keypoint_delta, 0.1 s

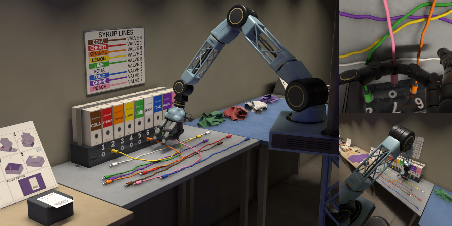R 7 733 2383, -23 97 -9, -61 -21 -76, 0, tips 0 -14 158, 30 94 176, 0 8 160, -30 94 176. Base. Camera 781, 0 24 97, 100 0 0

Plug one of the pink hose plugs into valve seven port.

R496499503502500498502500498t500505497i500499500m500492496r500500501 B500500500
